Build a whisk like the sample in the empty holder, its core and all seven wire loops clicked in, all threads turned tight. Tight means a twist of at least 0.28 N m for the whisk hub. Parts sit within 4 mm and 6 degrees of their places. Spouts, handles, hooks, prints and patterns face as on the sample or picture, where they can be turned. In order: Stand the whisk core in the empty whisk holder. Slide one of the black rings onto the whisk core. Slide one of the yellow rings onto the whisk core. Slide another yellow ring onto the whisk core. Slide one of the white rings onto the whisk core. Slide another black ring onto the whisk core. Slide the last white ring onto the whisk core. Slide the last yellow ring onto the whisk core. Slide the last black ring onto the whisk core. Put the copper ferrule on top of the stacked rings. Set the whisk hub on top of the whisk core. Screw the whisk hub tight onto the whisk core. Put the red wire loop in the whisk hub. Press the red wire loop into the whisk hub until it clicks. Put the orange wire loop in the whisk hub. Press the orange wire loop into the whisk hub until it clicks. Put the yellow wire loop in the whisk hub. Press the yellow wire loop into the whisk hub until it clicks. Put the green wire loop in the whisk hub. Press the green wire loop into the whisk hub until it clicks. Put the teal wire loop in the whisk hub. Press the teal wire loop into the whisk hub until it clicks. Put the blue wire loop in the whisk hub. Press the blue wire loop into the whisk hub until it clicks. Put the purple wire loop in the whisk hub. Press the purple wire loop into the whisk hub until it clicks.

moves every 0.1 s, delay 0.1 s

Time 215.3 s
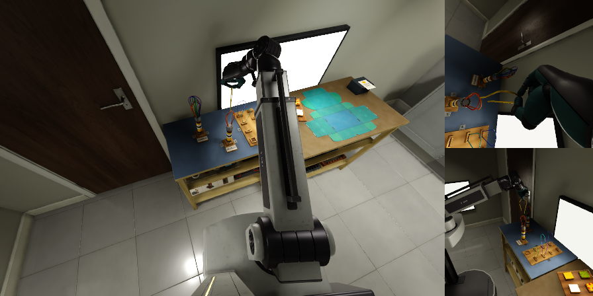C557 R509617409506594534402500518000t517539604i520553602m507534579r492530571l483531563e536578367

hold
R501504501499503498500
R501509501498505497500
R500518501498504498500
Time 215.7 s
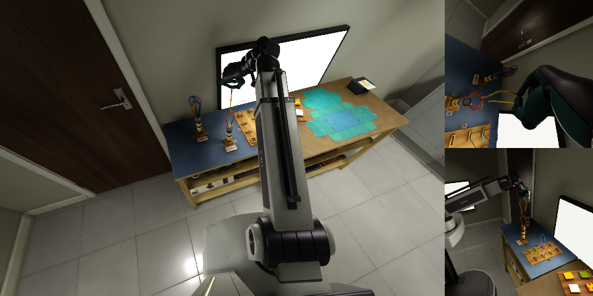C557 R509619409510594532403502522000t517539604i520553602m507534579r492530571l483531563e534579367

R501526501499503499500
R502531501500506500500
R501535501500510500500
R501536501500512500500
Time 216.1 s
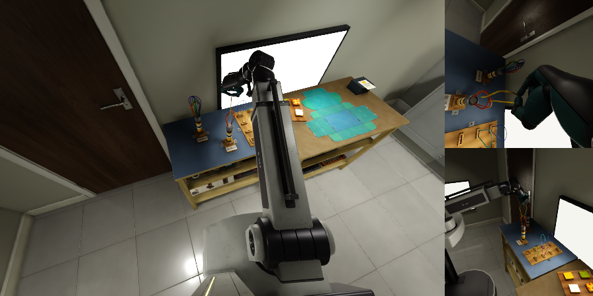C557 R510633409513595530405503532000t517539604i520553602m507534579r492530571l483531563e533590365

R501535500500513500500
R501530500500509500500
R501523501501505500500
R501513501
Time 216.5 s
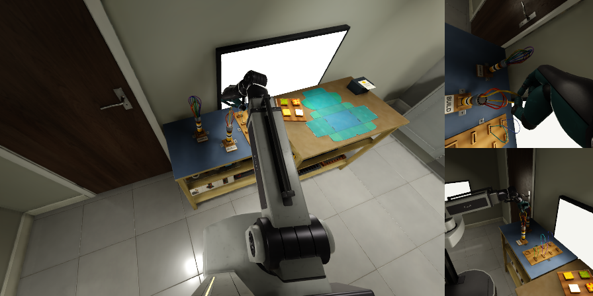C557 R510646409517594528410503544000t517539604i520553602m507534579r492530571l483531563e531601362

hold
hold
hold
hold
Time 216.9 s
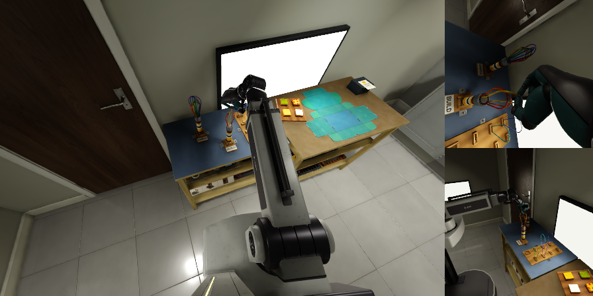C557 R510647409517594528411503545000t517539604i520553602m507534579r492530571l483531563e531602361

R500502501
R500503501
R500503501
R501503501
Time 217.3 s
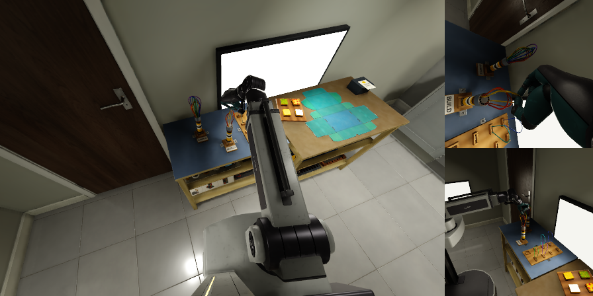C557 R510648409517594528411503545000t517539604i520553602m507534579r492530571l483531563e531603361

R501503501
R501504501500501500500
R501504501500503500500
R501504501500503500500
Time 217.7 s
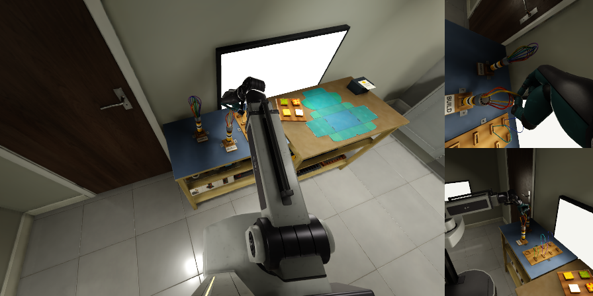C557 R510650409518594528412503547000t517539604i520553602m507534579r492530571l483531563e530604361

R500505500
R500504500
R501502501
hold
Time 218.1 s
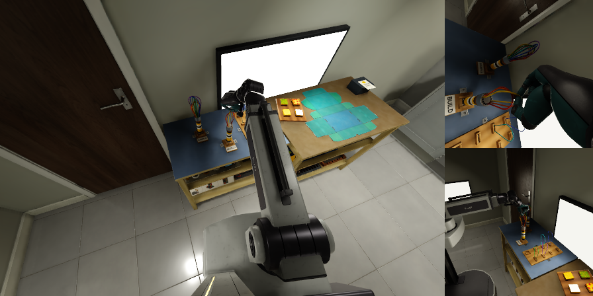C557 R510651409518594528412503548000t517539604i520553602m507534579r492530571l483531563e530605361

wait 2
Ri500499500r500500499
Rt499500500i500499500r500500501l500500501
Rt500499500i500501500r499500500l499500500
Rr500500499l501500500
Rt501498500i500501500r500500499l501500500
Rt500498500i500501500
Rt500495500i499505501r500500501
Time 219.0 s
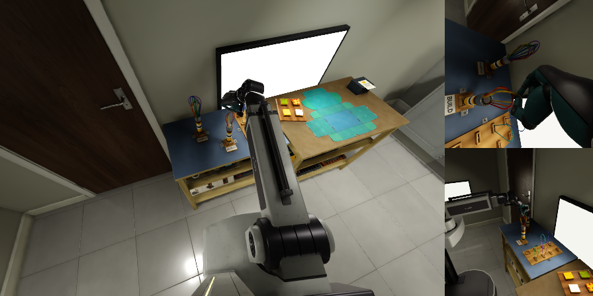C557 R510651409518594528412503548000t518537604i520554603m507534579r492530572l483531563e530605361

Rt500495501i499507502m500501503r500501503l500500502
Rt500498500m500501505l499501504
Rt500501500m500501505r500501503
R500498501m499501504r500501503l500501503
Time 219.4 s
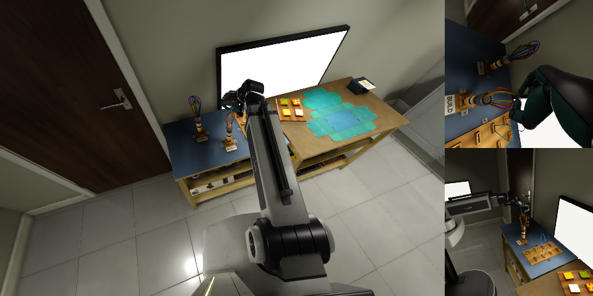C557 R510651409518594528412503548000t517532604i519561604m507535582r492531575l482531566e530605361

R500495501m499501503l500501504
R500493501r500500502
R500494501
R497496502m500501501
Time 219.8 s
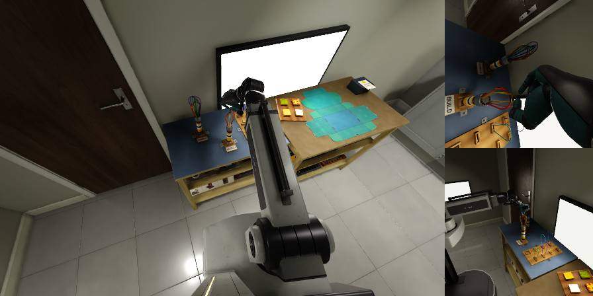C557 R510649409518594528412503548000t517534604i519561605m506536586r492531578l482532570e530603361

R492498504
R491501505
R495504503
R499506502
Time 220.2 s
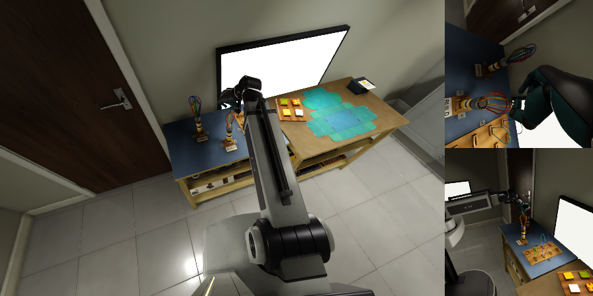C557 R507648410518594528412503548000t517534604i519561605m506536587r492531578l482532570e527603362

R500507501
R500507501
R501508501
R501510501
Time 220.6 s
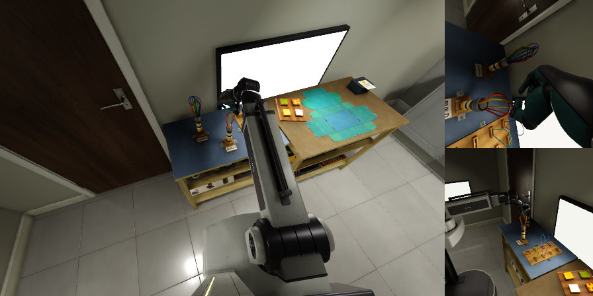C557 R506651410518594528412503548000t516535602i519561605m506536587r492531578l482532570e527605362

R501512501
R501512502t504496505
R501510502500500500500
Rt506494508
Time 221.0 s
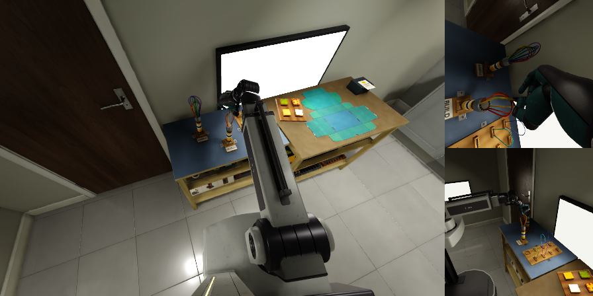C556 R506652411519594528412503548000t514538598i519561605m506536586r492531578l482532570e527606363

Rt506493509
Rt507492510
R501508502t508487511i499504500m500500501
R501505502t508482512i499507500
R501502501t508480511i499508501
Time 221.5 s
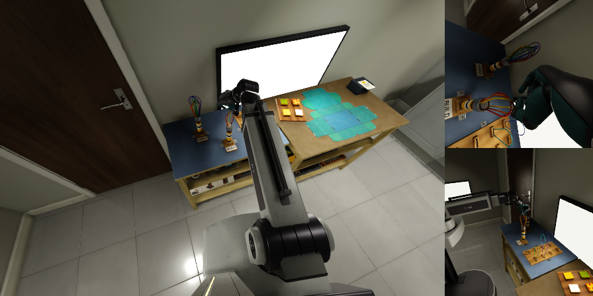C556 R506651411519594528412503548003t516532601i518565605m506536587r492531578l482532570e526605363

R502501501t508482509
R503500500t508484505
R504498499t508484504
R508493500500502501500t506484503
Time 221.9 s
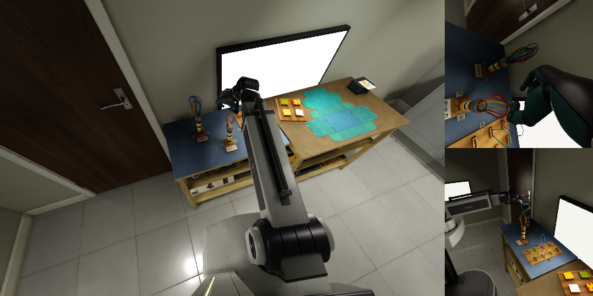C557 R510650407519594528412504547014t521524606i518570606m506536587r492531578l482532570e531605359

R513487502499504503500t503489501
R523488506496508506500t495504498
R537495510494513508500t493510497
R546503512493517511500t494510497
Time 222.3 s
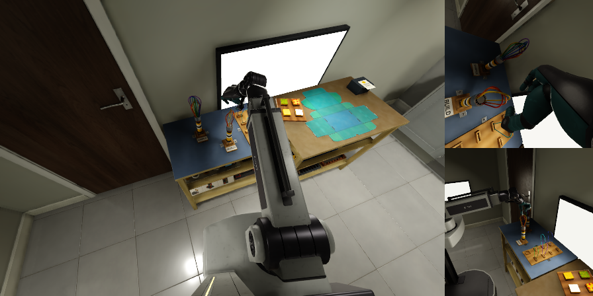C557 R518646413513597519421499561017t519521606i518570606m506536587r492531578l482532570e535601365

R550510513492518512500
R551516513493518512500
R550520512494518512500
R548525510496518512500
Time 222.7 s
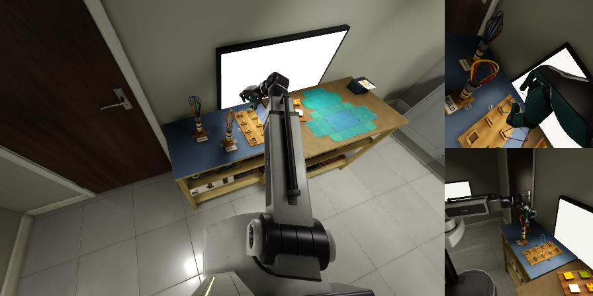C557 R537652417499600508438493578014t517525604i518570606m506536587r492531578l482532570e555607369

R546529510497517512500
R545532510498516512500
R543535509498516512500
R541537508499515511500
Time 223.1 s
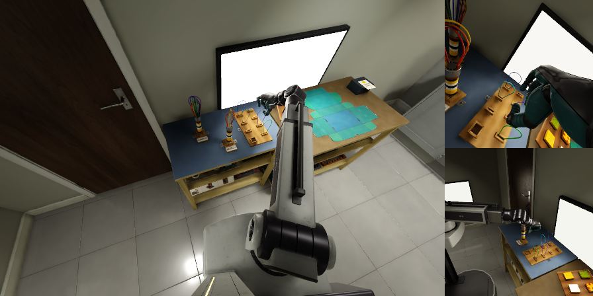C557 R556666421481598506462487591013t517525604i518570606m506536587r492531578l482532570e573621370

R537539507500514510500
R529536506500511508500
R518528504500507504500
R509518502500504501500
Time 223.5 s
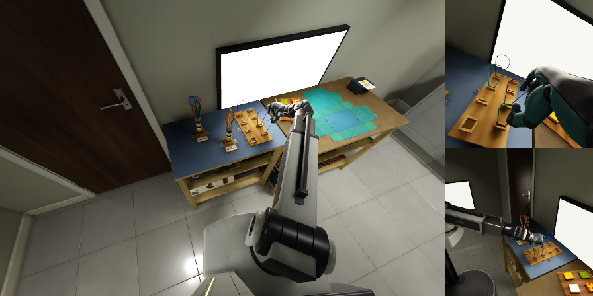C557 R568680423470595510479483596013t517525604i518570606m506536587r492531578l482532570e584635370

R503508500500501500500
hold
hold
R497505504t500499500i500498500
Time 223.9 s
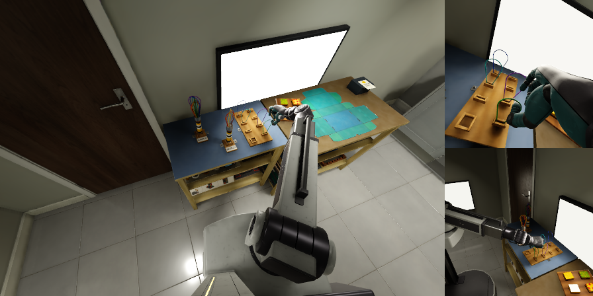C557 R569682423470595510480483596013t517525604i518570606m506536587r492531578l482532570e584637369

R495510507t500502499i500495499
R497512505i500495499
R499512502t500504500i500495499
R500510501t501504500i501495499
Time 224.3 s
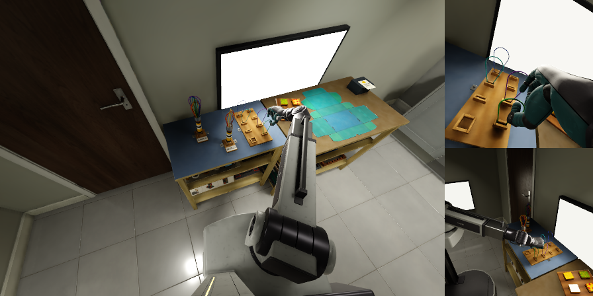C557 R568687425470595510480483596009t517527604i518565605m506536586r492531578l482532570e583641371

R500507501i501495499
R501504500t500503500i500495499
R501501499t500503500i501496499
Rt500503500i501496499
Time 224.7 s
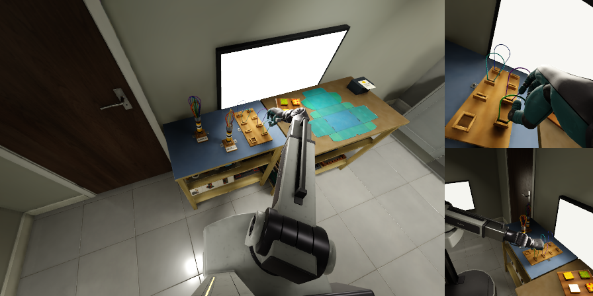C557 R568689425470595511480483596001t518531604i519559604m506536587r492531578l482532570e583643371

R500500499t500504500i501496499
Rt500504500i500496499
Rt500504500i500496499
Rt500504500
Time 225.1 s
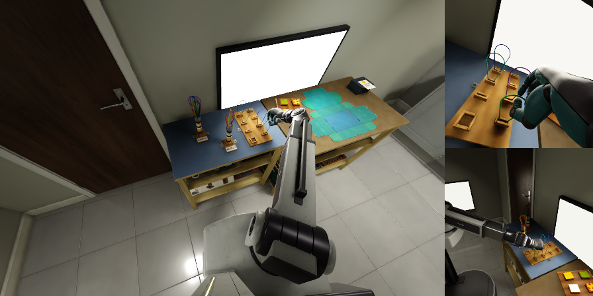C557 R568689424470595511480483596000t518536604i520554603m506536586r492531578l482532570e583643371

Rt500504500
Rt500504500
Rt500500499r500500499l501500500
Rt500500498i500498499m500499497r500499497l501499498
Rt501501498i501497498m500498496r500499496l501499496
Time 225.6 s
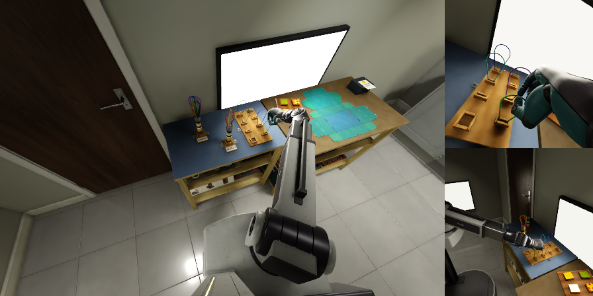C557 R568689424470595510480483596000t517538604i520553602m506536586r492531577l482532570e583643371

Rm500498496r500499496
Ri500498499m500499496r500499496l501500497
Rm500499496r500499496l501500498
Rl501500498
Rr500500497
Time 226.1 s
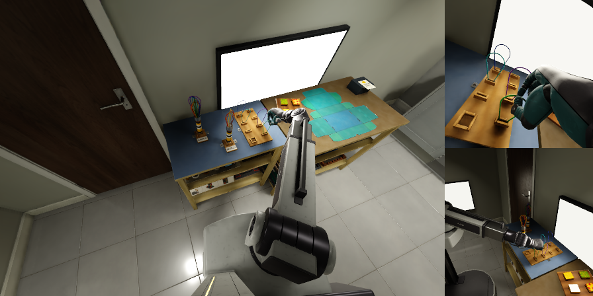C557 R568689424470595510480483596000t518538603i520553602m506534580r492529572l482531564e583643371

Rr500500498
Ri500499500r499500500
Rt500499500i500501500m500500501r500500501l500500501
hold
Rt500499500i500501500
Rt500498500i500501500
Rt500497500i499503501
Rt500496500i499504501
Rt500498500i499505501m500501502r500501502l500500502
Rt500500501m500501503r499501503l500500504
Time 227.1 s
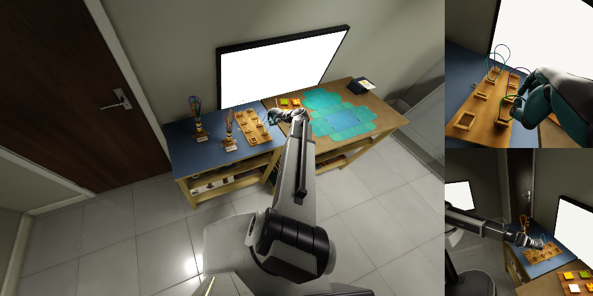C557 R568689424470595510480483596000t518534603i519557603m506534581r492530573l482531565e583643371

Rt500502500i500502501m500501503r499501503
R501502500i500501501m500501503r499501503l500501502
Rm500501503l500501502
R500502501m500501503l500501502
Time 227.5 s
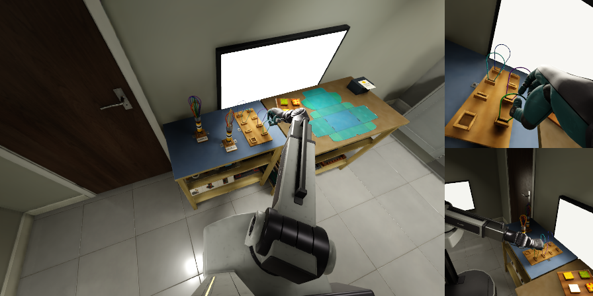C557 R568689424470595510480483596000t518536603i519560604m506535585r491531577l482532568e583643370

Rr500500501l500501502
hold
hold
Rt499503500i500497499
R500500500501500500500t499505501i500495499
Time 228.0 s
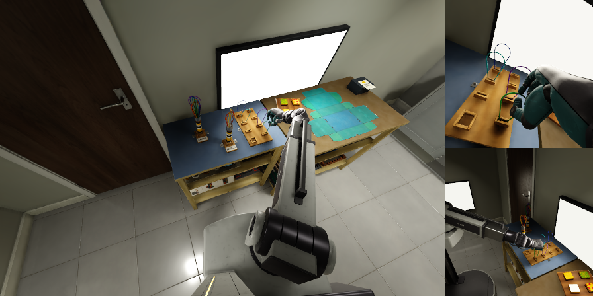C557 R568690424470595511480483596000t517537604i519558604m506536586r491531578l482532570e583643371

hold
Ri501496499
Rt500498499i500499499
Rt501499498i501498499m500499498r500499497l501500499
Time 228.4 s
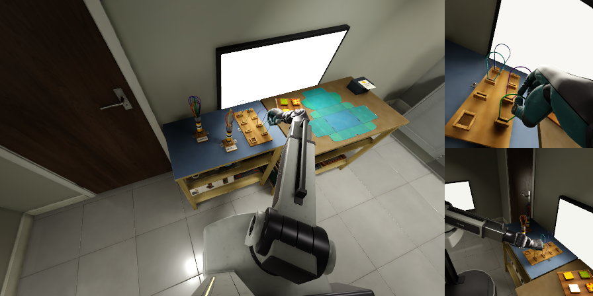C557 R568690424470595511480482596000t517539605i519555603m506536586r491531578l482532570e583643370

Ri500499499m500499496r500499496l501499497
Rt500502499i500498499m500498496r500499496l501499496
Rm500499496r500499496l501499497
Rm500499496r500499496l501500498
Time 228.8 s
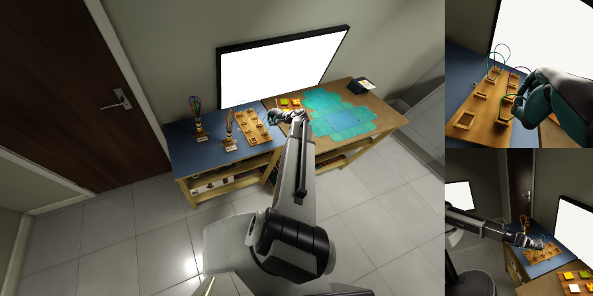C557 R568690424470595511480482596000t517539603i520554603m507534582r491530574l482531566e583643370

Rl501500498
Rr500500497
Rt501502499m500500499r500500497
R500494501
R501487501
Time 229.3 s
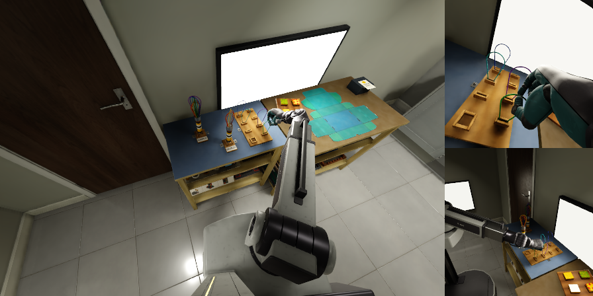C557 R568689424470595511480482596000t518539603i520554603m507534579r492530571l483531563e583643370

R501483500499500501500
R500480500499501501500
R495474500500506500500
R489467501500511500500
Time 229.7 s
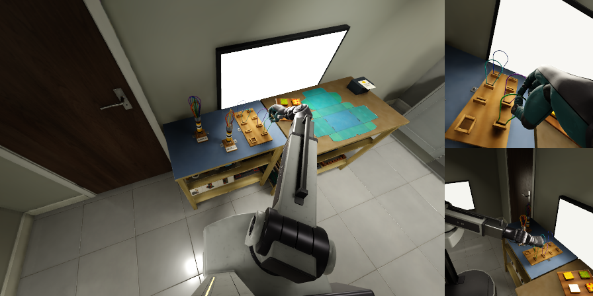C557 R567679424470595512484483597000t518539603i520554603m507534579r492530571l483531563e582635369

R482462500500516500500
R478459500500521500500
R476457499500523500500
R475458499501523500500
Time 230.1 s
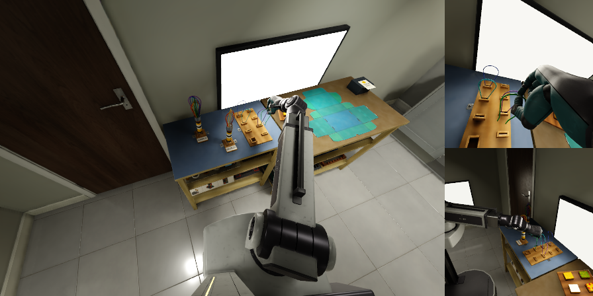C557 R559661424475595520513483598000t518539603i520554603m507534579r492530571l483531563e566620363

R474459499501523500500
R474459499500523500500
R474459499500524500500
R474459498500523500500
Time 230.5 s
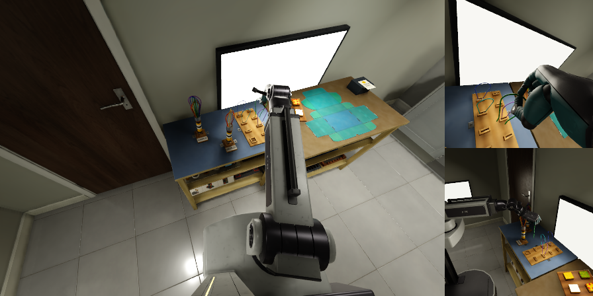C557 R547643423484595528546482587000t518539603i520554603m507534579r492530571l483531563e545605359

R474458497501523500500
R473459495501522500500
R471460493500522500500
R469463491500522500500
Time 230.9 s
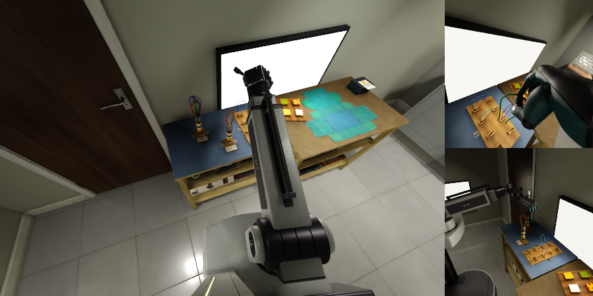C557 R536624421494594534572480566000t518539603i520554603m507534579r492530571l483531563e525590359

R465468487499522500500
R462475483498522500500
R461486480498521501500
R462497480498519501500
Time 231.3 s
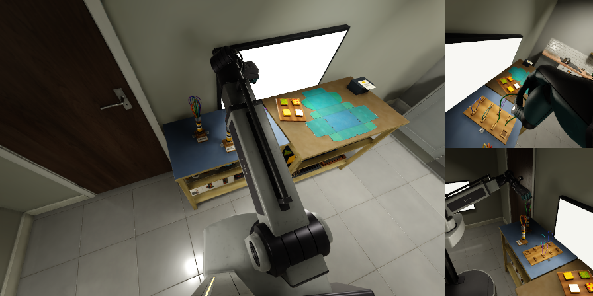C557 R518612412506594534591481536000t518539603i520554603m507534579r492530571l483531563e503581360

R471505484497514501500
R482509490497509501500
R493508495
R499504499
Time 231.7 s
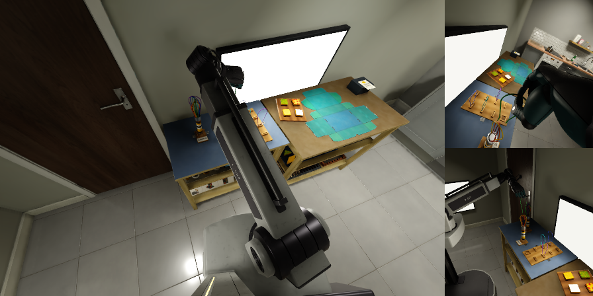C557 R511614407509594532595482525000t518539603i520554603m507534579r492530571l483531563e492581360

R501501501499500501500
hold
R501502501
R502507501499499501500
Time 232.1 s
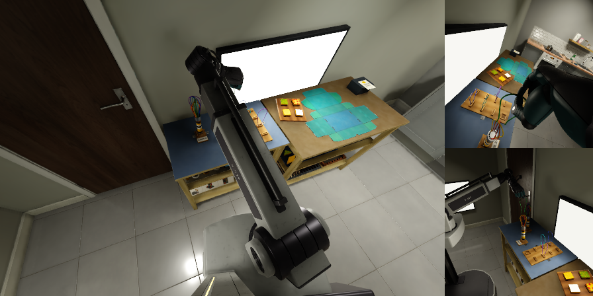C557 R511615407509595531595483525000t518539603i520554603m507534579r492530571l483531563e492581361

R502513502500498502500
R501522501500499501500
R501530500500502500500
R501534501500507500500
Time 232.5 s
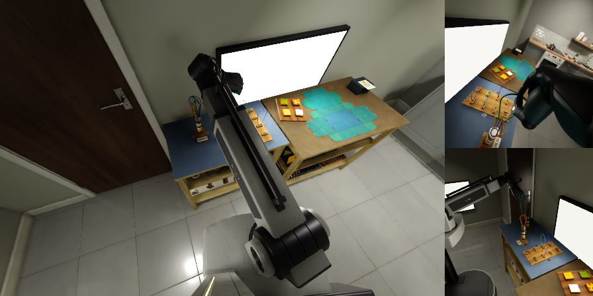C557 R511624407508595531595484526000t518539603i520554603m507534579r492530571l483531563e493589360

R501536501499511501500
R500536500499512501500
R500535500500511500500
R501530501500508500500
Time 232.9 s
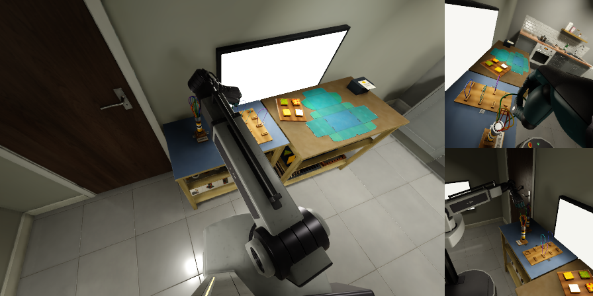C557 R511640407512595530598484509000t518539603i520554603m507534579r492530571l483531563e489602365

R501523501499504500500
R501512501499502500500
R501504501
hold
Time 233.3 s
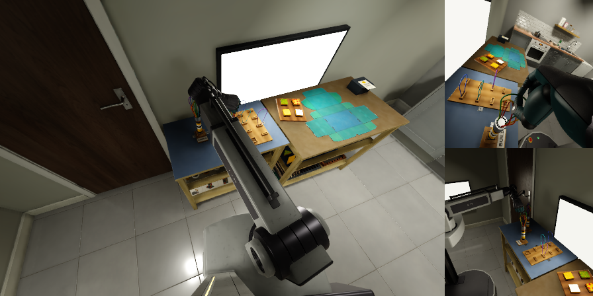C557 R511646407514595529599484505000t518539603i520554603m507534579r492530571l483531563e488607366

hold
hold
hold
R502500501
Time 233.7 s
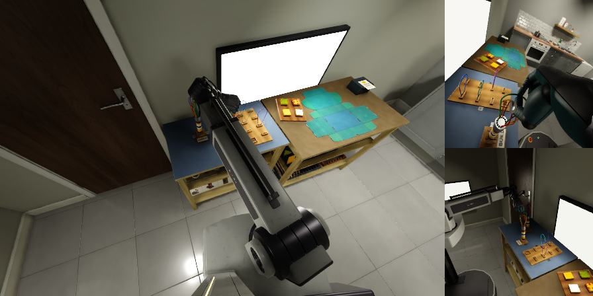C557 R511646407514595528599484505000t518539603i520554603m507534579r492530571l483531563e488607366

hold
hold
hold
hold
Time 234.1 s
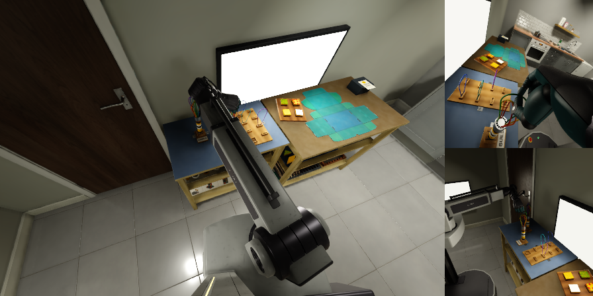C557 R511646407514595528599484505000t518539603i520554603m507534579r492530571l483531563e489607366

hold
R501501501500500499500
R501502501
R501503501
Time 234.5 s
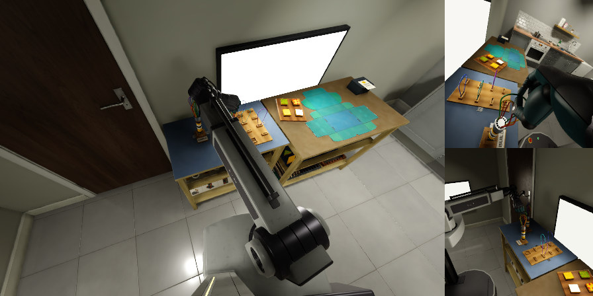C557 R511647407515595529598483505000t518539603i520554603m507534579r492530571l483531563e488608366

R501503501
R501503501
R501503501
R501504500499501500500
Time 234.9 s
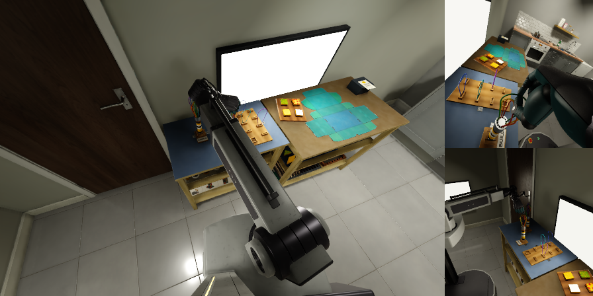C557 R511648407515595529598483505000t518539603i520554603m507534579r492530571l483531563e488609366

R501504500499503500500
R501504501500503500500
R501505501500502501500
R501504501
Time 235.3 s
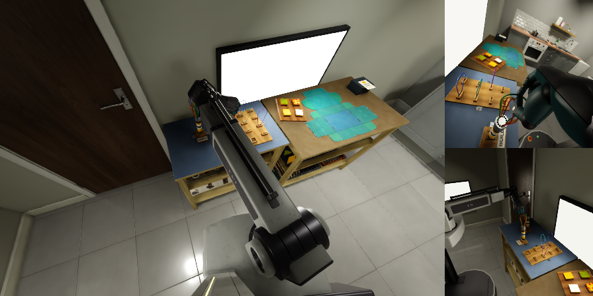C557 R511650407515595528599484502000t518539603i520554603m507534579r492530571l483531563e488610368

R502502501500500500500
R501500501
hold
hold
